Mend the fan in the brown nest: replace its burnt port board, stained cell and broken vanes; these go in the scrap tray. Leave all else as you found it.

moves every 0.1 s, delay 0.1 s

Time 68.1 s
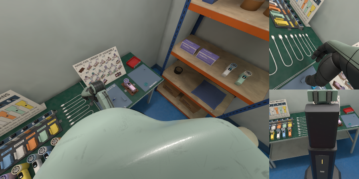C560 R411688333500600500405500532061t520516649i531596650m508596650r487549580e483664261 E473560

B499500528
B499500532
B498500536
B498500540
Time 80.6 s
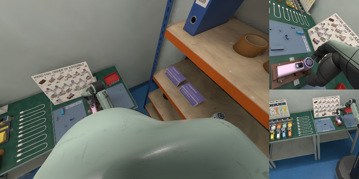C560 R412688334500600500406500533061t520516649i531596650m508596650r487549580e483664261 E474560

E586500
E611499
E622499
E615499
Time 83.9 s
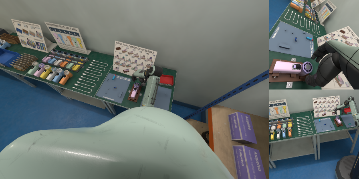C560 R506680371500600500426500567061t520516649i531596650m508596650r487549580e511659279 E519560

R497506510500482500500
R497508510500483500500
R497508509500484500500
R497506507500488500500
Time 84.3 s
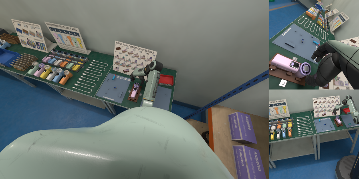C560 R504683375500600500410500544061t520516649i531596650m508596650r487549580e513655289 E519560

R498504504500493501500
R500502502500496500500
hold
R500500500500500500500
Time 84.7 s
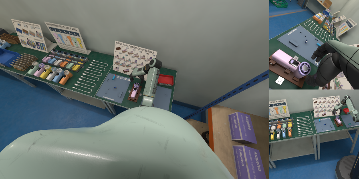C560 R503685378500600500405500531061t520516649i531596650m508596650r487549580e514653293 E519560

hold
hold
R498505494
R497510489
R497515490
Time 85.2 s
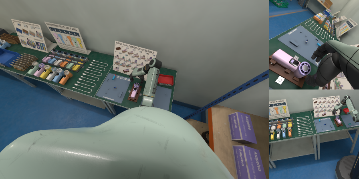C560 R503686377500600500405500531061t520516649i531596650m508596650r487549580e514653292 E519560

R498516495
R499514498
R500510500
hold
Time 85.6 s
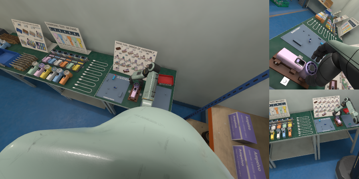C560 R502692374500600500405500531061t520516649i531596650m508596650r487549580e513655289 E519560

hold
hold
R500500500
Rt500502500i500498500m500498500
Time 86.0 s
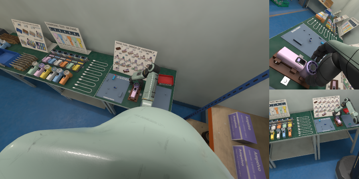C560 R502694374500600500405500531061t520516649i531596650m508596650r487549580e513655288 E519560

Rt500505500i500495500m500495500
Ri500495500m500495500
Rt500505500i500495500m500495500
Rt500504500i500494500m500495500
Rt500499500i500494500m500495500
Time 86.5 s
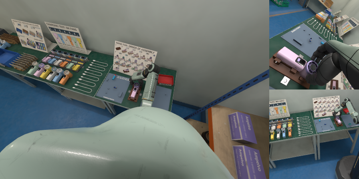C560 R502694374500600500405500531051t520520649i531591650m508591650r487549580e513655288 E519560

R500500500i500494500m500495500
Ri500494500m500495500
Ri500499500m500495500
Rt500504499i500498499m500499499
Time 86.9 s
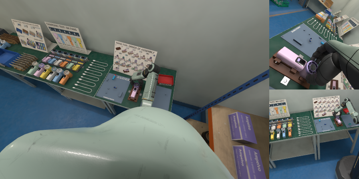C560 R502694374500600500405500531046t520519649i531585650m508585650r487549580e513655288 E519560

Rt500510499i499496499m500497499r500500497
Rt500514498i499493498m500495498r500500496
Rm500494498
Rt501513498i499491498m500492498r500500496
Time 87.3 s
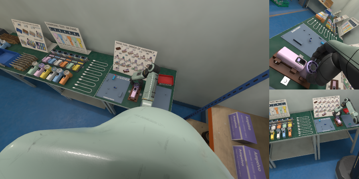C560 R502694374500600500405500531043t520522648i531584650m508585650r487549577e513655288 E519560

hold
Rm500493498r500500497
Rr500500497
hold
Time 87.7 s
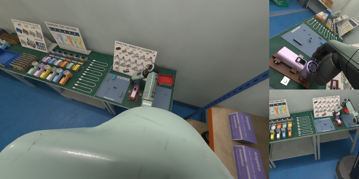C560 R502694374500600500405500531043t520522649i531584650m508584650r487549573e513655288 E519560

R500499500r500501497
R500497500
R500496500r500501497
R500496500
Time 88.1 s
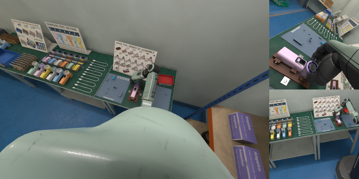C560 R502694374500600500405500531043t520522649i531584650m508584650r487550570e513655288 E519560

Rr499501498
hold
R500500500
hold
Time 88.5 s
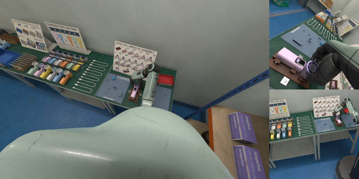C560 R502692374500600500405500531043t520522649i531584650m508584650r486551568e513655289 E519560

R500499500
R500493499
R501486499
R506486498
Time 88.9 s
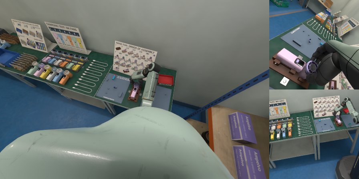C560 R502690374500600500405500531043t520522649i531584650m508584650r486551568e513655289 E519560

R512489496
R523494492
R533499489
R539507487500500500500
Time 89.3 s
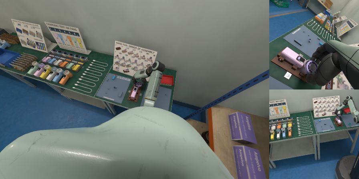C560 R510686371500600500405500531043t520522649i531584650m508584650r486551568e515655289 E519560

R541514486
R539523487500500500500
R534529489
R526528492
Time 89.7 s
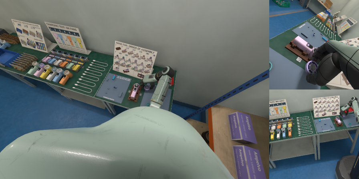C560 R527694365499600500405499531043t520522649i531584650m508584650r486551568e521655286 E519560

R519523494
R510520496501500499500
R504519498
R501514500
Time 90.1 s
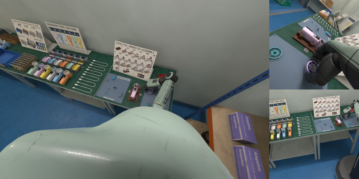C560 R534705363499600501405499531043t520522649i531584650m508584650r486551568e524656284 E519560

R500509500
hold
hold
hold
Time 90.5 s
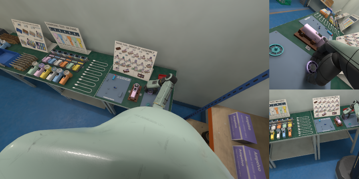C560 R535708363500600501405499531043t520522649i531584650m508584650r486551568e524656283 E519560

hold
Rt500507499i500496499m500497499
Rt500501500i500499500m500499500
Rt500499500i500501500m500501500
hold
Rt500499500i500501500m500501500
Ri500502500m500501500
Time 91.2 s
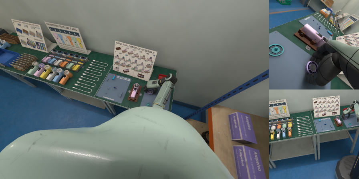C560 R535708363500600501405500531047t519519649i531585650m508585650r486551568e523656283 E519560

Rt500495500i500506500m500506500r500500501
Rt500493500i500511500m500511500r500498506
Rt500495500r501499506
Rt500499500r501499507
Rt500502500r500499507
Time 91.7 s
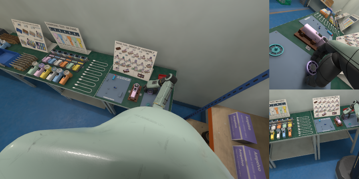C560 R535708363500600501405499531062t519514649i531595650m508595650r486549572e523656283 E519560

hold
R500497500
R500491500t500501500r500500501
R498481500
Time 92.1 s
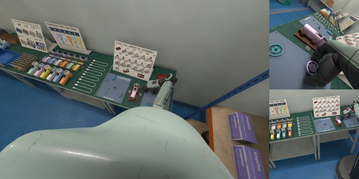C560 R535708363500600501405499531062t519515649i531596650m508596650r486548579e523656283 E519560

R495471500
R492467499
R488469498
R481476498
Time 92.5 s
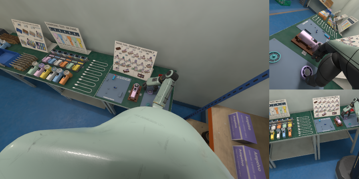C560 R533696363500600502405500531061t519516649i531596650m508596650r486548579e523656284 E519560

R472486497
R464494496499500500500
R457499495
R454502495499500501500
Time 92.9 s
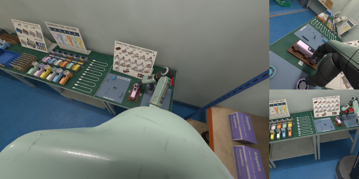C560 R521689362501600501405500531061t519516649i531596650m508596650r486548579e518658282 E519560

R455503495
R463502496
R474502497
R485502498
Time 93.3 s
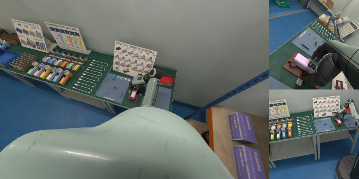C560 R502690359501600500405501531061t519516649i531596650m508596650r486548579e511660277 E519560

R494501499
R498500500
hold
hold
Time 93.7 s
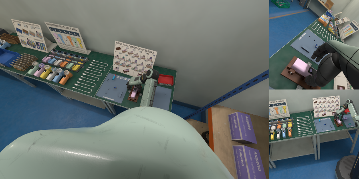C560 R497690359500600500405500531061t519516649i531596650m508596650r486548579e509661275 E519560

hold
R498500494t500504500i500496500m500496500
R496502489t500502500i499499500m500499500
R497510491t500507500i499497500m500497500r500500499
R499517496t500502500i500498500m500498500r500500501
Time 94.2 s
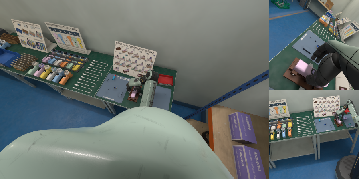C560 R496691356500600500405500531057t520518649i531594650m508594650r486548579e509662273 E519560

R500519499t500502500i500498500r500500501
R500517501t500506499i500495499m500495499r500501498
R500513500t500499500i500499500m500499500r501500500
R500508499t500499500
